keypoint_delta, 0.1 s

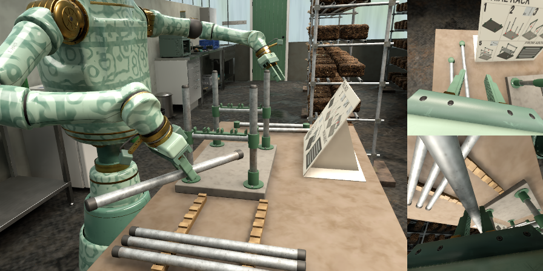R -51 313 707, 42 85 32, -60 0 80, 21. L 333 218 1490, 50 81 -30, -52 0 -85, 44. Base. Camera 483, -1 30 95, 100 4 0

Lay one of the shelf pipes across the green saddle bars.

R495478504475500535495500497 L500500500 B500500500
